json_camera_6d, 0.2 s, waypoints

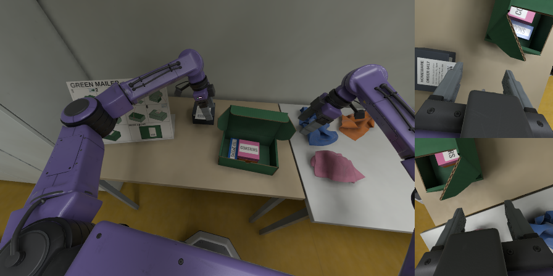R 384 -54 595, -29 52 80, 28 -75 60, 70. L 11 -117 644, 31 61 73, -11 78 -61, 71. Base. Head 13 52. Camera 618, 0 -62 -78
{"right": {"position": [0.384, -0.054, 0.595], "rotation": [-0.913, -0.402, -0.070, 0.284, -0.751, 0.596], "gripper": 0.070}, "left": {"position": [0.011, -0.117, 0.644], "rotation": [0.945, -0.106, -0.310, -0.113, 0.782, -0.613], "gripper": 0.071}, "base": [0.000, 0.000, 0.000], "head": [0.233, 0.901]}

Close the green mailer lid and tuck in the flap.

{"right": {"position": [0.368, -0.054, 0.595], "rotation": [-0.911, -0.408, -0.066, 0.292, -0.749, 0.595], "gripper": 0.070}, "left": {"position": [0.024, -0.114, 0.643], "rotation": [0.944, -0.098, -0.315, -0.123, 0.781, -0.613], "gripper": 0.071}, "base": [0.000, 0.000, -0.001], "head": [0.232, 0.900]}
